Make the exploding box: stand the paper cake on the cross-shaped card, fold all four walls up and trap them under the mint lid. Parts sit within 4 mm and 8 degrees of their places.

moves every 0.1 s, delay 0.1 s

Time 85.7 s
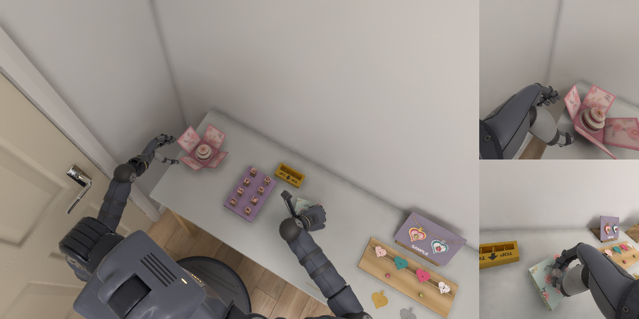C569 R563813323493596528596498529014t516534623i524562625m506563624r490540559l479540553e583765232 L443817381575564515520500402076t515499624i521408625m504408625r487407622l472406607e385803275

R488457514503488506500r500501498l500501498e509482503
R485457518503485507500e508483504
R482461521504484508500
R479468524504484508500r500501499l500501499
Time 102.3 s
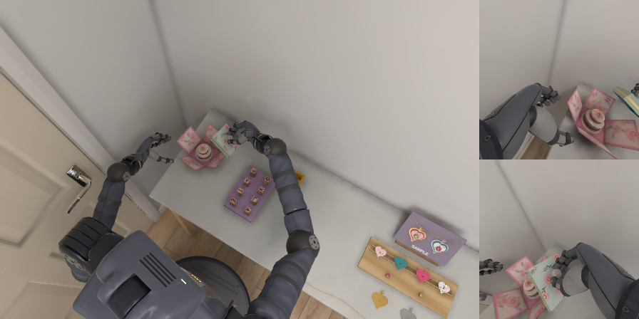C569 R497801387427568499509511599014t516534624i523562625m507563625r490543556l478542551e549768286 L440815381575564515520500402076t515498624i521408625m504408625r487407622l473410609e385803275

L508509501
hold
hold
hold
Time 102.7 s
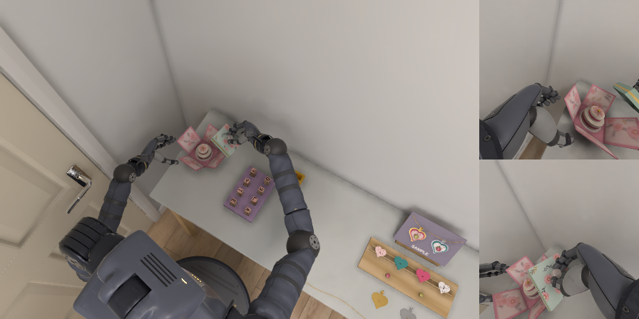C569 R497801387427568499509511599014t516534624i523562625m507563625r490543556l478542551e549768286 L442817381575564515520500402076t515499624i521408625m504408625r487407622l473410609e386804275

hold
R498503499500500501500 L502500500500501500500
R495506499 L503499500
R494508499 L505499500500501500500
R494507499e499500501 L506499501
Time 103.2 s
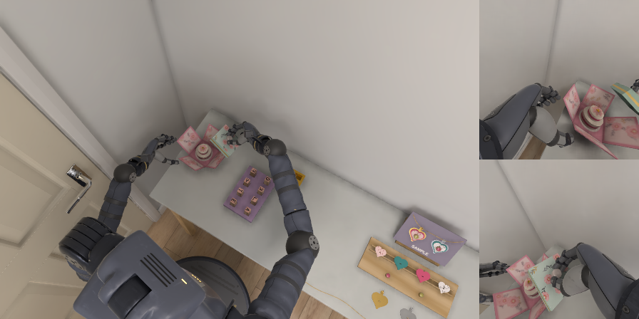C569 R496803387426568499509511599014t516534624i523562625m507563625r490543556l478542551e548768285 L443817381575564514519500402076t515499624i521408625m504408625r487407622l473410609e386804275

R492503499500500497500 L507500501
R490497499501500493500 L508500501e499500504
R487494498501500491500 L508499501e496499505
R487494497501500491500 L508497501e497499505
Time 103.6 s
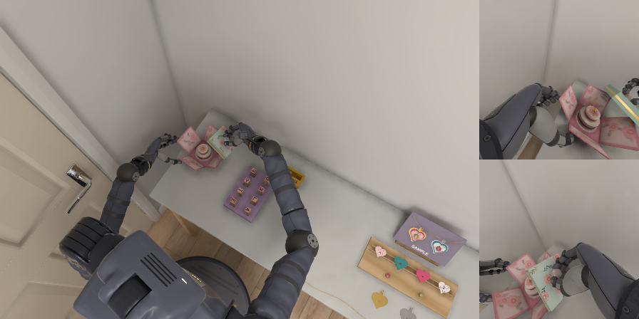C569 R492804386431572499509510599014t516534624i523562625m507563625r490543556l478542551e549767287 L447817381575564514518500402076t515499624i521408625m504408625r487407622l473410609e387804277

R486494498501500492500 L509496500e501500504
R486494498501500493500 L509495500e505502503
R486494498501500493500t501514496 L510495501
R485494498501500493500 L511495501
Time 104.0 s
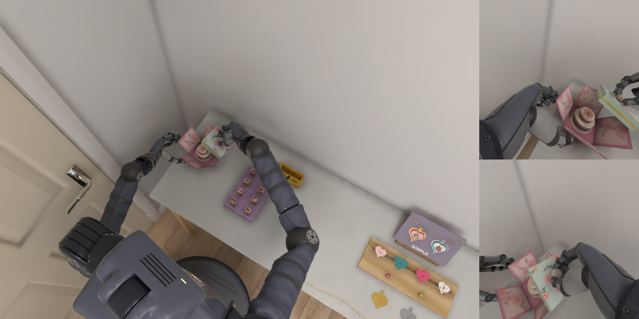C569 R486802386440580501510507599014t516534624i523562625m507563625r490543556l478542551e548764289 L450815382575564514519500402076t515499624i521408625m504408625r487407622l473410609e389805279

R484494498501500494500 L511496501e506501505
R484495498501500495500 L511496501e502500506
R485496498501500495500 L511497501e500500507
R485497498501499496500 L512497501e501501506
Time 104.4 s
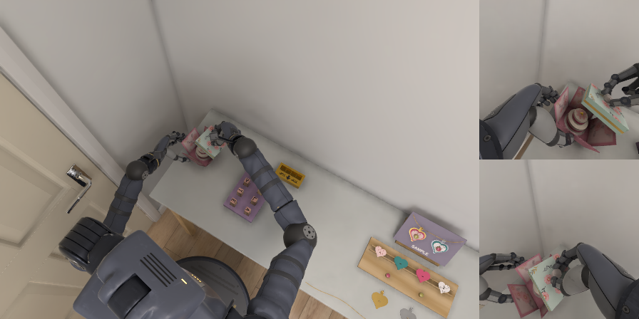C569 R481800385446584502511505599014t516533624i523562625m507563624r490543556l478542551e546762291 L454814382575564514519500402076t515499624i521408625m504408625r487407622l473410609e390805280

R487498498500500497500 L511498501e504501505
R488499498500500498500 L510499501e506502503
R490499498 L509500500e504501503
R492499498 L508500500e500500505
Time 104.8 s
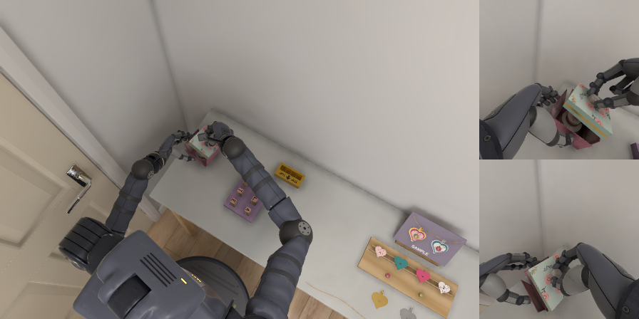C569 R475799384451587502511504599014t516533624i523562625m507563624r490543556l478542551e543761293 L460813383575564514519500402076t515499624i521407625m504408625r487407622l473410609e392806283

R493499499 L507500501e497499505
R494500499 L506500501e496499505
hold
hold
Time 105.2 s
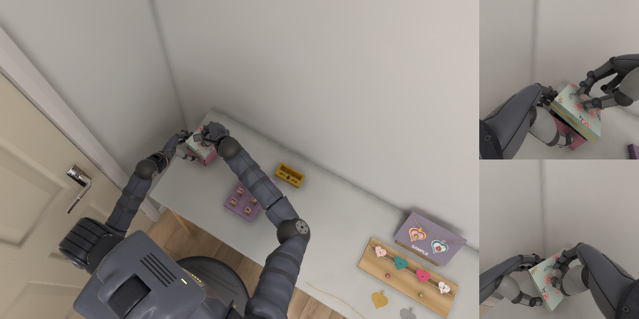C569 R472799384451587502511503599014t516533624i523562625m507563624r490543556l478542551e542761293 L462813383575564514519500402076t515499624i521407625m504408625r487407622l473410609e391805285

hold
Ri499493497m499494498
hold
hold
R499500500500500499500 L501501500
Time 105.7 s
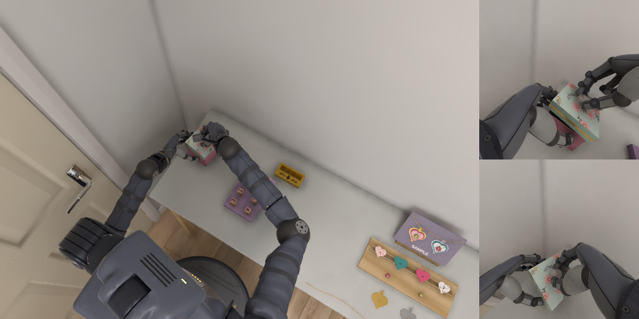C569 R472799384451587502511503599014t515533624i523562625m506563624r490543556l478542551e542761293 L462813383575564514518500402076t515499624i521407625m504408625r487407622l473410609e391805285

R498501500500500497500 L503502500
R496502499500500495500e498494504 L503503500
R496503499501500494500e498491506 L501504500
R496503499501500493500e497490506 L499505500i500501500
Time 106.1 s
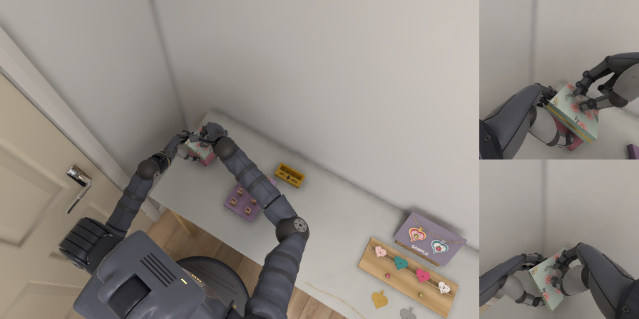C569 R471800384456590502511503599014t515534624i523562625m506563624r490543556l478542551e541760294 L463814383575564514519500402077t515499624i521407625m504408625r487407622l473410609e392806285

R496505499501500492500e495490507 L498505499
R496506500501500492500e495490506 L494505499
R497507500501500493500e495491506 L489503498i500501500
R498506500501500494500e496491505 L485500498
